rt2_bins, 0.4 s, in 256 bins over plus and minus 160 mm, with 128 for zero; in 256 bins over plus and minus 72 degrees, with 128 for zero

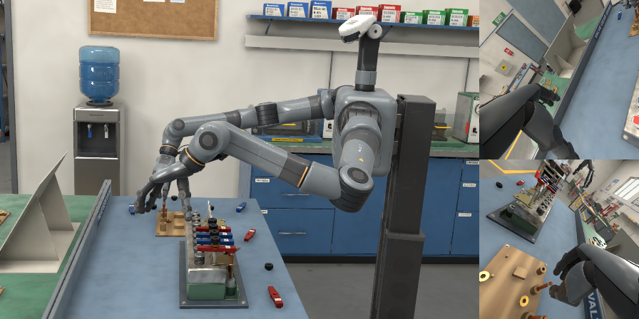R 699 -61 125, 9 0 -100, 2 100 0, 19, tips 17 29 123, 25 64 124, 6 65 124, -13 40 67. L 542 540 269, 5 16 -99, -96 26 -1, 96, tips 17 13 122, 29 -106 123, 6 -107 125, -18 -107 121. Base. Camera 222 1826 719, 11 -97 -23, -99 -13 5

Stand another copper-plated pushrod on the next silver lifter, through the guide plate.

0 127 128 115 128 127 127 202 128 128 128 128 129 128 128 128 128 128 128 128 128 128 128 128 128 128 0 128 128 128 128 128 128 128 128 128 128 128 128 128 128 128
